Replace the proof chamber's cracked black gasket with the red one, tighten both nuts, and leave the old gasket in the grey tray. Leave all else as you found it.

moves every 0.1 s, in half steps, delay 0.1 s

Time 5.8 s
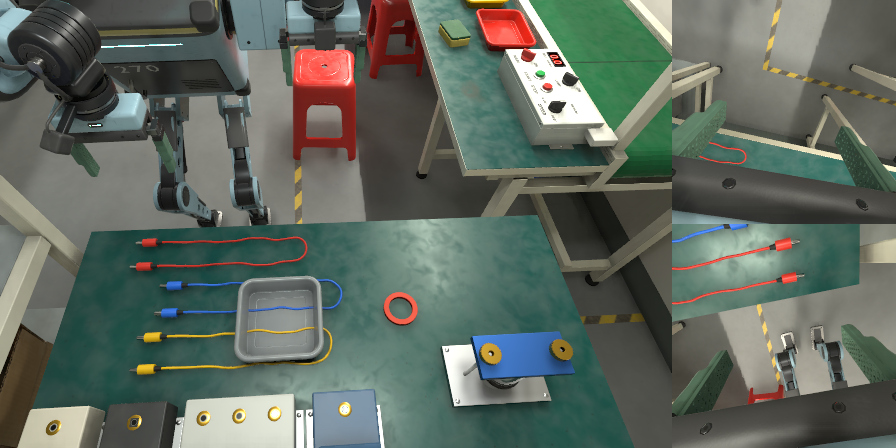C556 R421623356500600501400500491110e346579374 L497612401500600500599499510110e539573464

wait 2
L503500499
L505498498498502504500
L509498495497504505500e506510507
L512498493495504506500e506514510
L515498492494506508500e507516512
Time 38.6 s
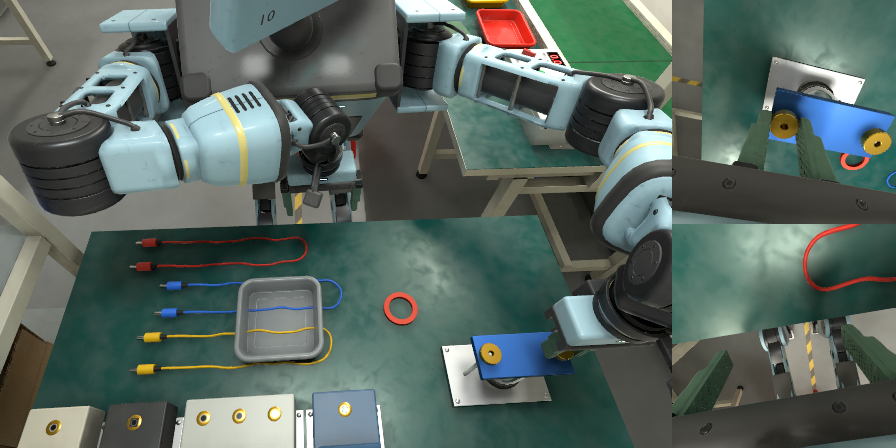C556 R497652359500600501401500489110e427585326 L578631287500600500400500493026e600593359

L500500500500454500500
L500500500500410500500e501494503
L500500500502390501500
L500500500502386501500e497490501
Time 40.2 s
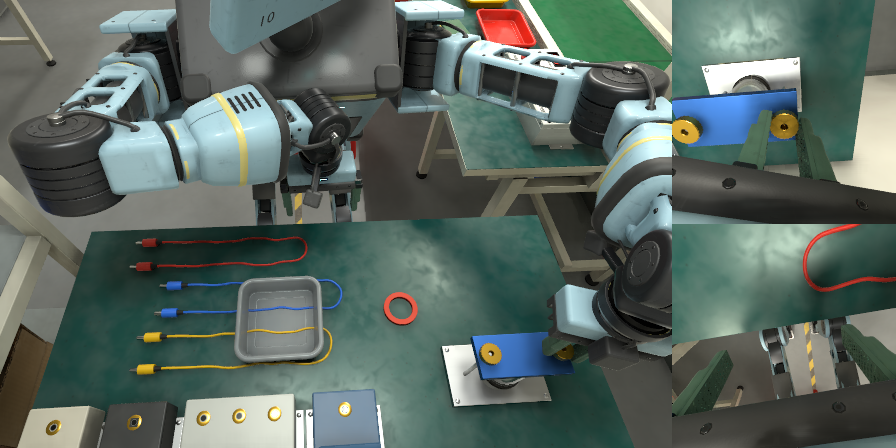C556 R496652359500600501401500489110e427585326 L578631286501600499599499487026e599588360

L500500504501380503500e501494503
L498500504501380503500
L498500504501382503500e498486504
L498500504501382503500
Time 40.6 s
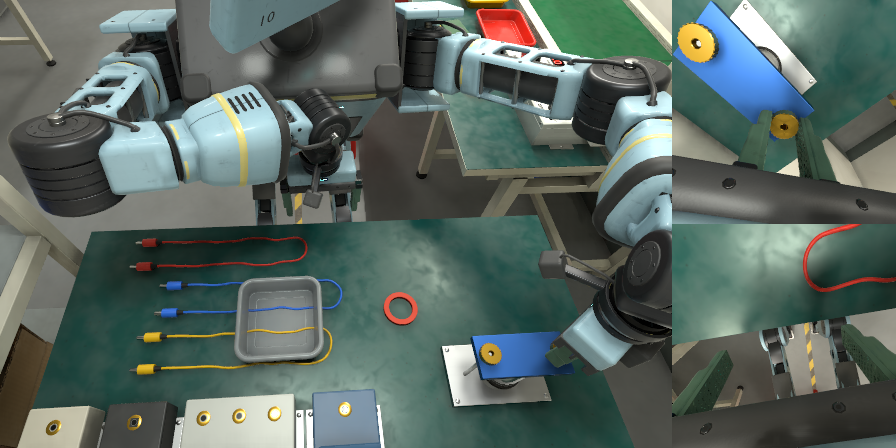C556 R496652359500600501401500489110e427585326 L578631286501600499572500569026e599587360

L498500504501380503500
L496500503501380503500
L496500503501382503500e497488501
L496500503502382501500
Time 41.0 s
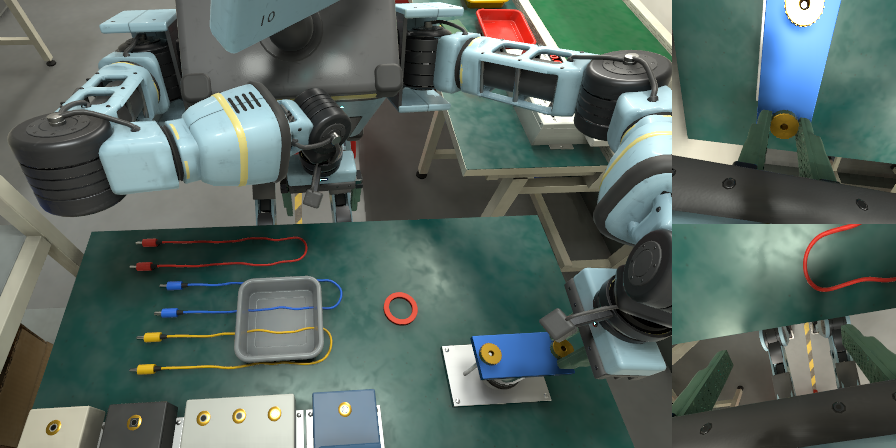C556 R497652359500600501401500489110e427585326 L578631287500600499491501600026e599585361

L497500501502408501513
L497500501501456503500
hold
L500500500500498500500
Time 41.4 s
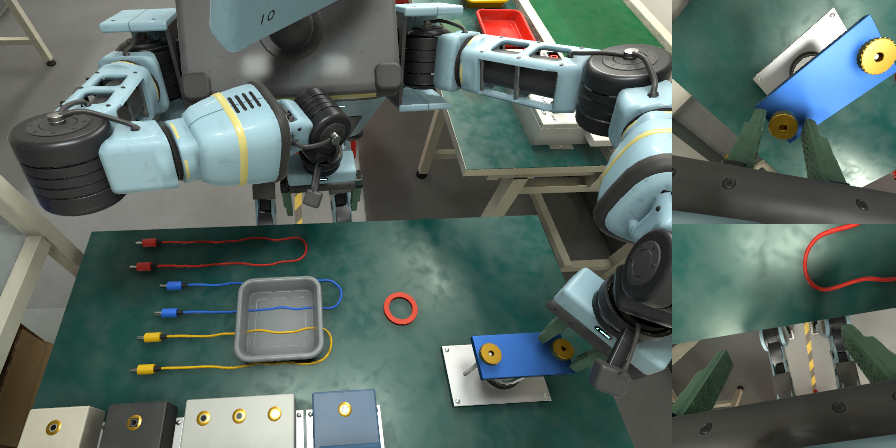C556 R496652359500600501401500489110e427585326 L578631287500600500433500574039e598584361

L500500500500526500500
L500498500500576500500e499504497
L502500501500608500500
L500500500498618499500e501504498
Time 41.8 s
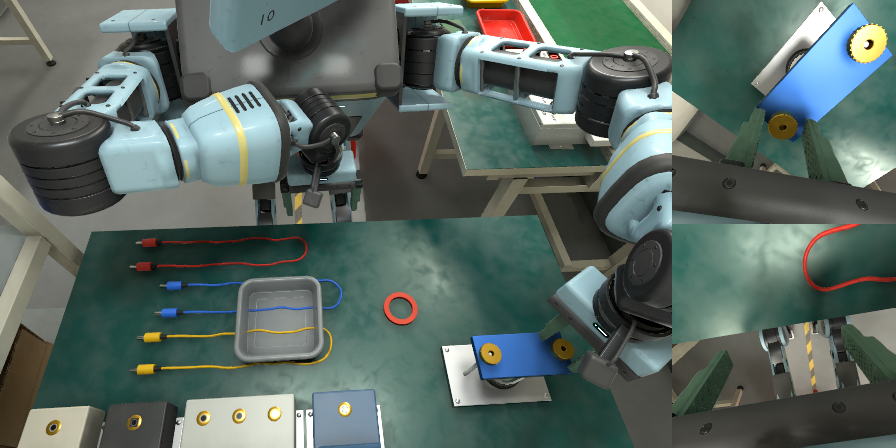C556 R497652359500600501401500489110e427585326 L578631287500600500454500589039e598584361

L500500500498620499500
L500500500498620499500
L500502500500618500500e501508498
L500500500500618500500
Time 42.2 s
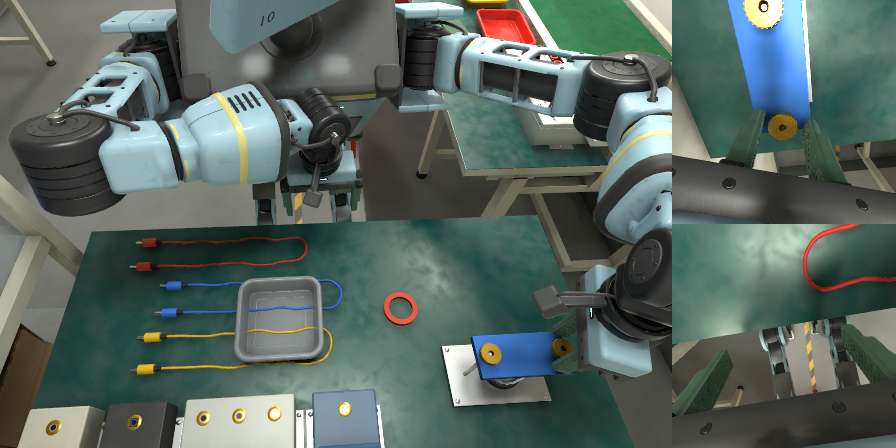C556 R496652359500600501401500489110e427585326 L578631287500600499540501592039e599587361

L500498500498620499500
L500500500498620499500e501504498
L500500500498618499500
L500500500498620499500
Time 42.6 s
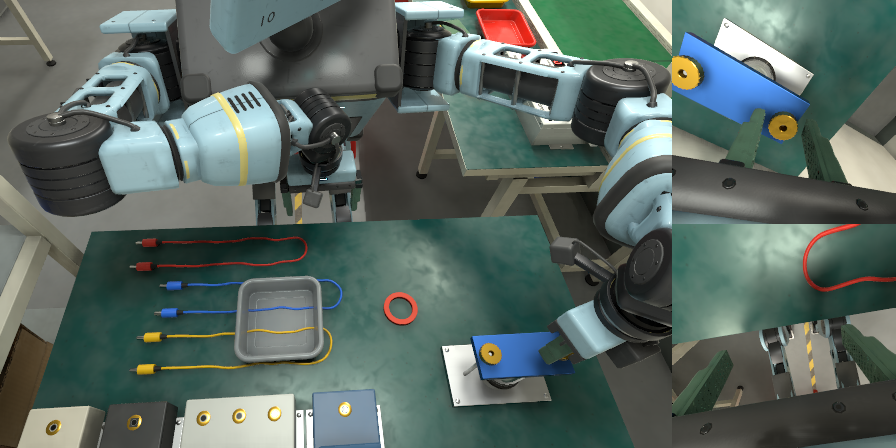C556 R497652359500600501401500489110e427585326 L578631287500600500596500526039e599588360

L500502500501620498500e499508497
L500500500501618498500
L498498499498618499500e500500500
L500500500498616499500
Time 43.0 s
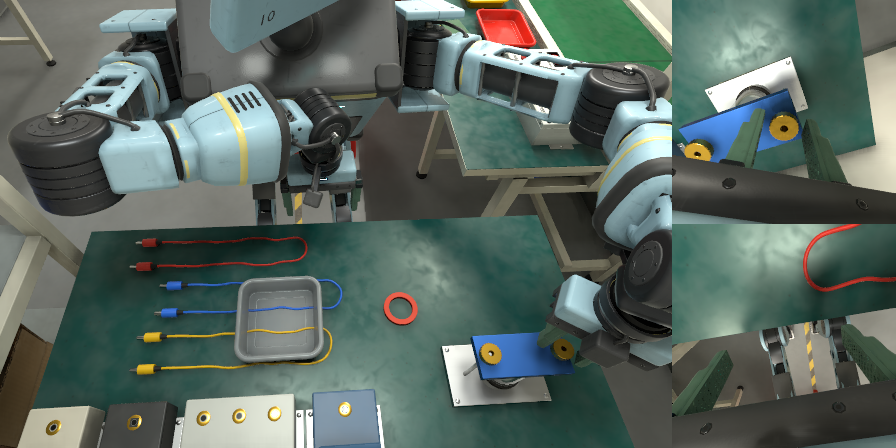C556 R497652359500600501401500489110e427585326 L578631287500600500581500441039e599589360

L502500501498616499500
L500502500500614500500e499504497
L500500500500614500500
L500498500498614499500
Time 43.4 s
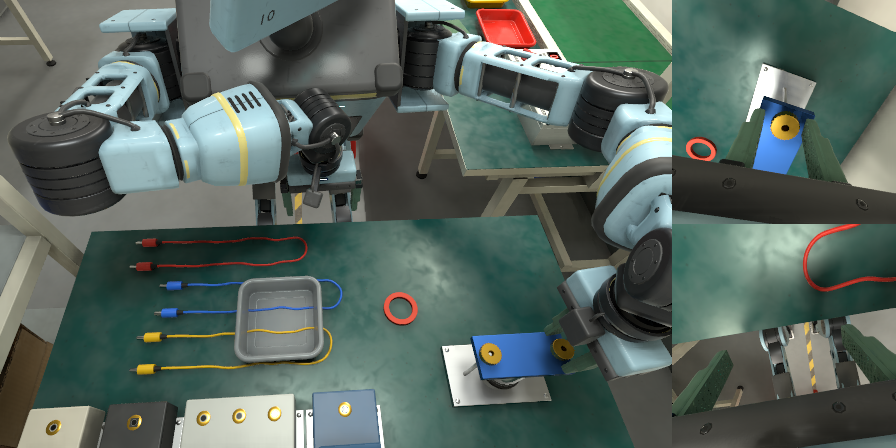C556 R497652359500600501401500489110e427585326 L578631287500600500508500400039e599590359

L500500500498612499500e502504501
L500502500498614499500
L500500500500614500500
L500500500500614500500e499504497
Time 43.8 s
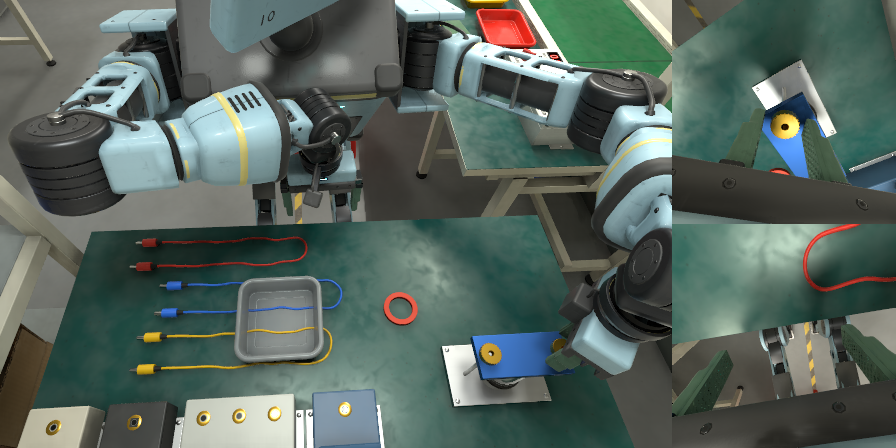C556 R497652359500600501401500489110e427585326 L578631287500600500430500429039e600592359

L500500500498606499500
L500500500498566499500
L500502500500524500500
hold
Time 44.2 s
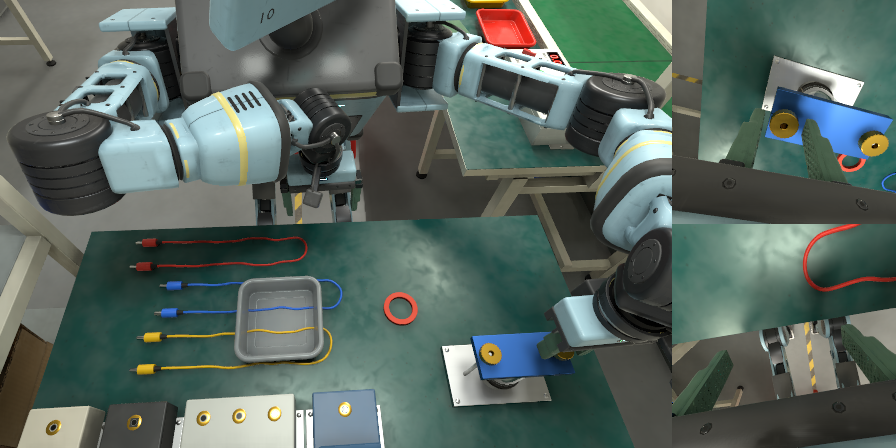C556 R497652359500600501401500489110e427584326 L578631287500600500400500492039e600593359

L500500500
L500500500500498500461
hold
hold
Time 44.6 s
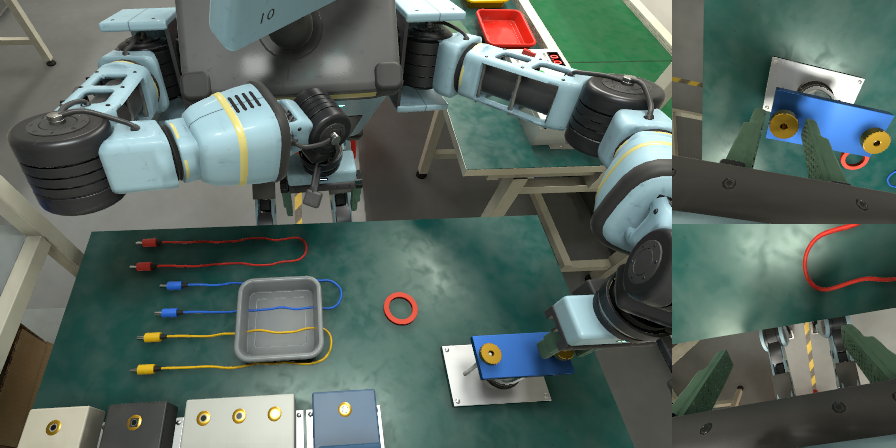C556 R497652359500600501401500489110e427584326 L578631287500600500400500493032e600593359

L500500500
L500500500500492500500
L500500500500454500500e499492502
L500500500500412500500
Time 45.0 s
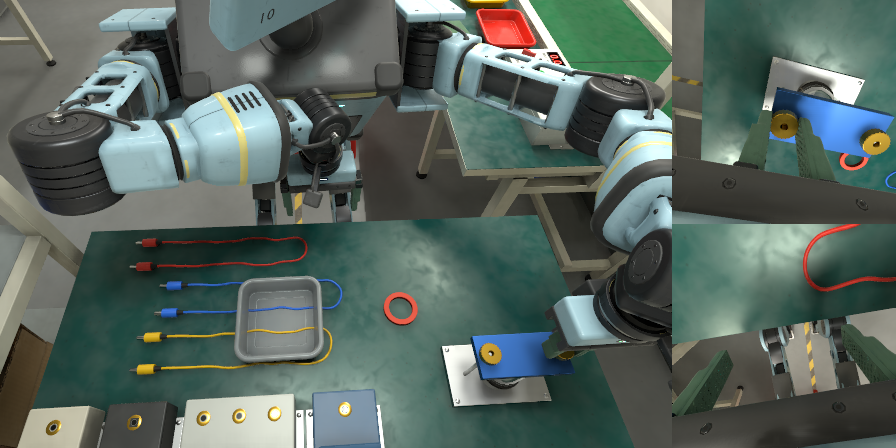C556 R497652359500600501401500489110e427584326 L578631287500600500400500491025e600593359

L500500500502390501500
L500500500502386501500e499494502
L500500500502386501500
L502500501502386501500
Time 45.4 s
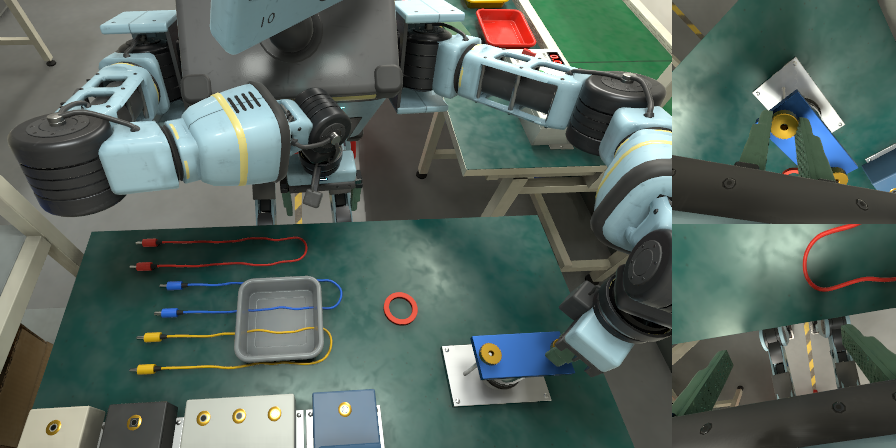C556 R496652359500600501401500489110e427585326 L578631287500600500433500426024e599592359

L502500501502386501500e499492502
L502500501502386501500
L501500503502384501500
L501500503502386501500e500496500
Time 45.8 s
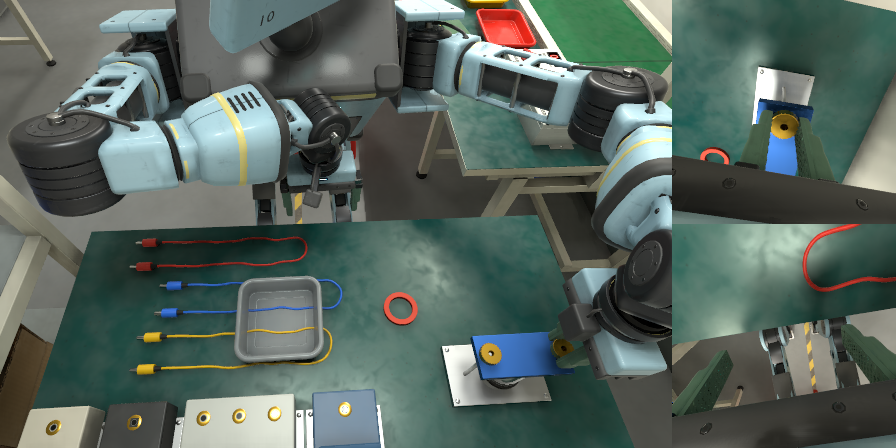C556 R496652359500600501401500489110e427585326 L578631287500600500512500401024e599590359

L501500503502384501500
L501500503502384501500e499492502
L501500503504382502500
L501500503504380502500e497492501
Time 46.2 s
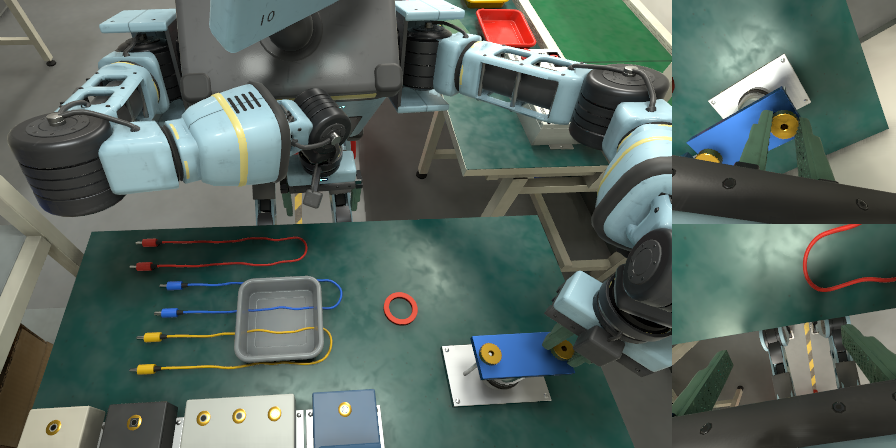C556 R497652359500600501401500489110e427585326 L578631286500600499584499445024e599589360

L500500504504380502500
L500498504502382501500e499492502
L498498504502382501500
L498498504504380502500e496490503
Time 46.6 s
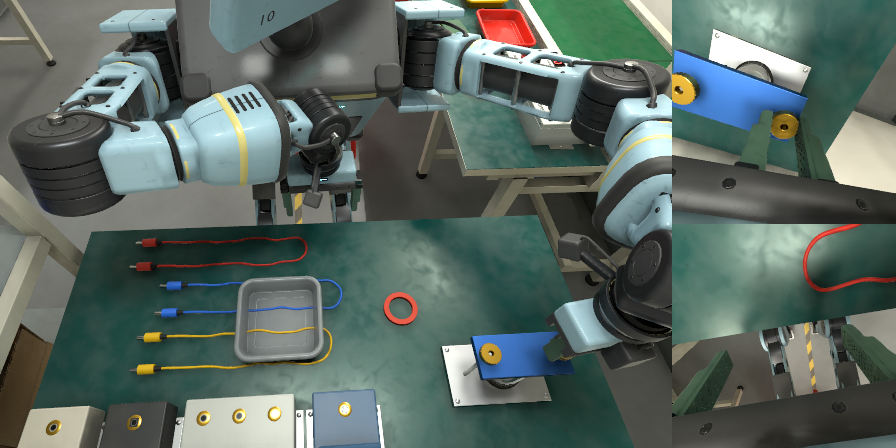C556 R497653359500600501401500489110e427585326 L578631286501600499595500530024e599588360

L498498504503380504500
L498498504501380503500e500490504
L498498504502380501500
L498498504502380501500e498490504
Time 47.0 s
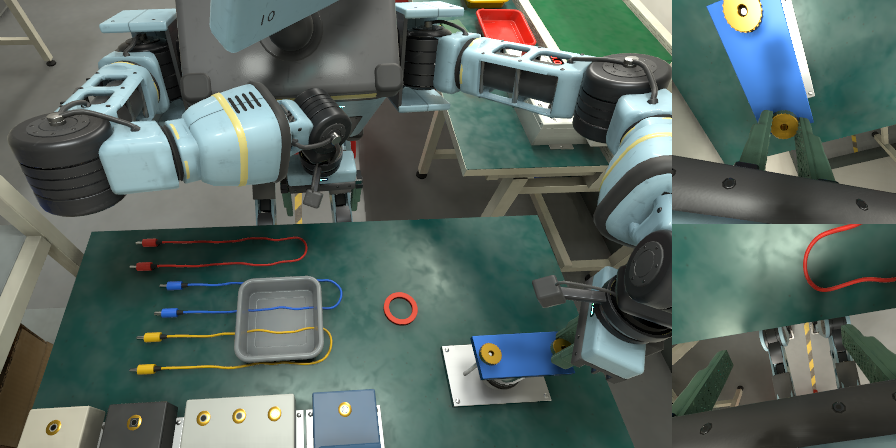C556 R497652359500600501401500489110e427585326 L578631287500600500535500594024e599586360

L499498502502380501500
L497500501502382501500e496490503
L497498501500406500500
L499494502500456500500
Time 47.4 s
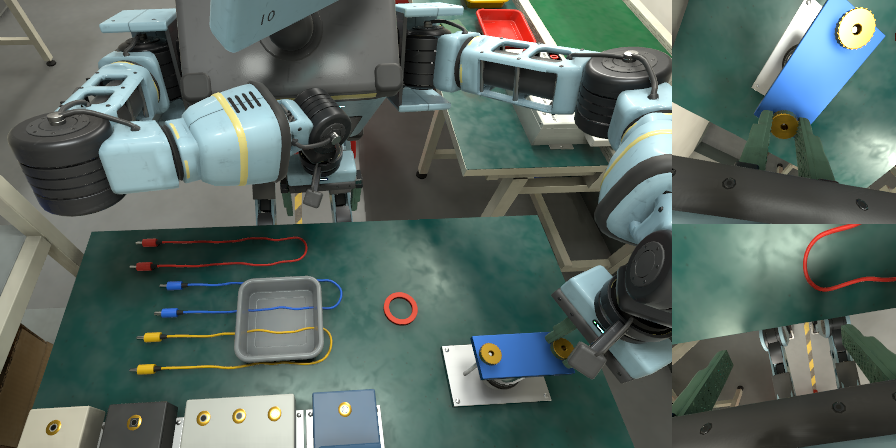C556 R497652359500600501401500489110e427585326 L578631287500600500449500586024e598584361

hold
hold
L498498499500500500500
hold
hold
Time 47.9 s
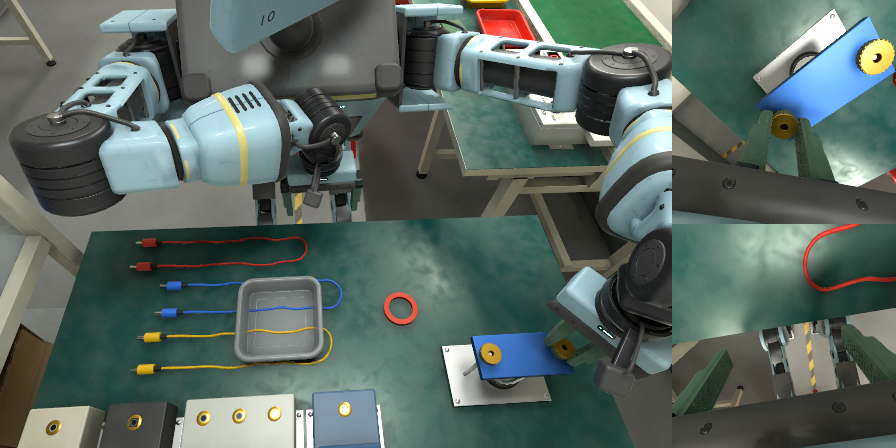C556 R497652359500600501401500489110e427585326 L578630287500600500433500574024e598583361

L499484502500548500500
L501472503500590500500e497494501
L503472512500578500500e505492509
L504480524500552500500e516494518
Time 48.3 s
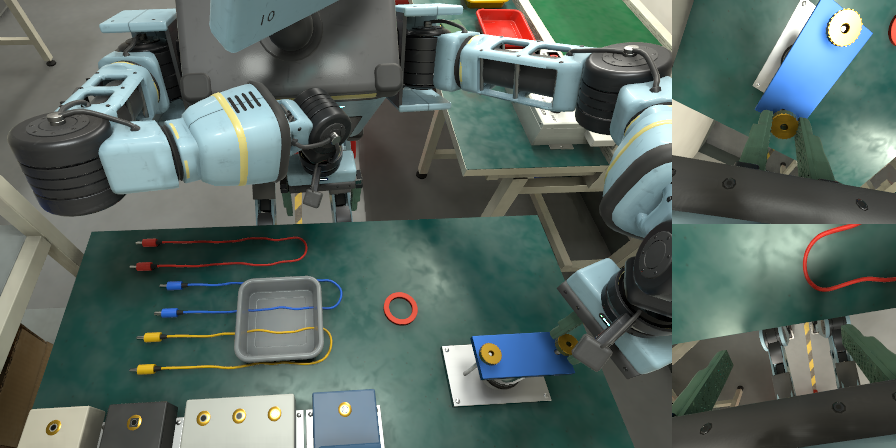C556 R496652359500600501401500489110e427585326 L578626287500600500468500595024e597583361

L509494533499564502500e528504524
L509504537500588500500e534508531
L510514545500600500500e537514533
L508520548500602500500e538516536
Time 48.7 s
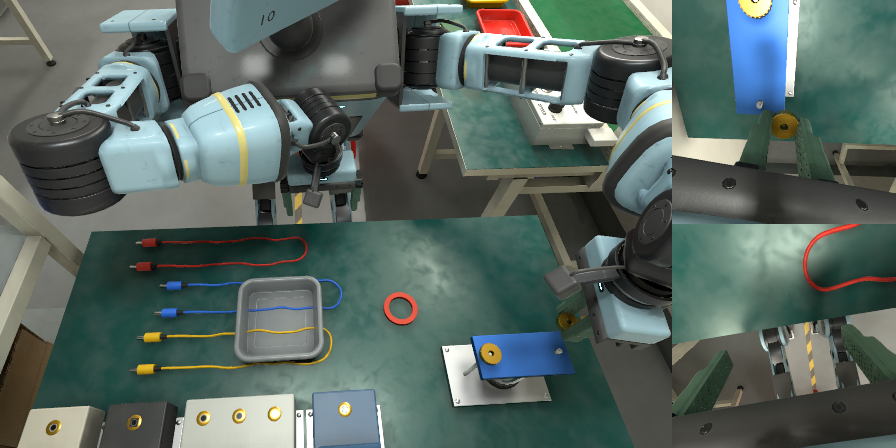C556 R497652359500600501401500489110e427585326 L580625295500600500522500598024e603583366

L511526547500602500500
L509530542500602500500
L509536537500602500500
L508540535500604500500e527526528
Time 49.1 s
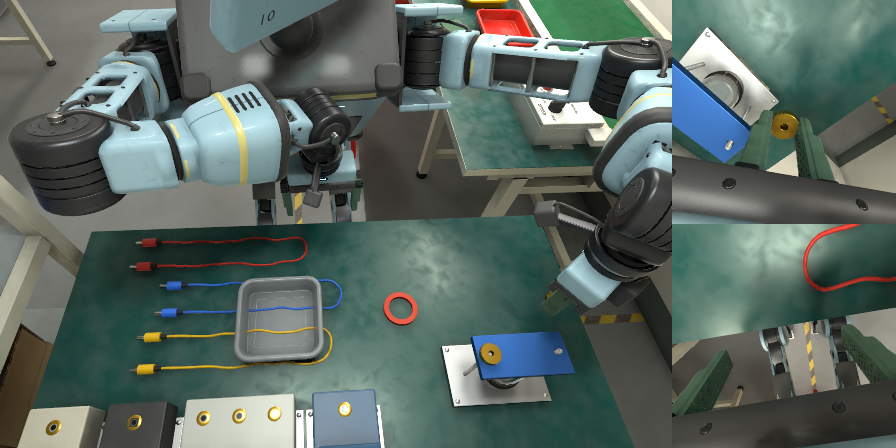C556 R497652359500600501401500489110e427585326 L581631304500600500583500555024e611588374

L505544531500602500500e521518525
L505546527500602500500
L505548527500604500500
L506550525500604500500
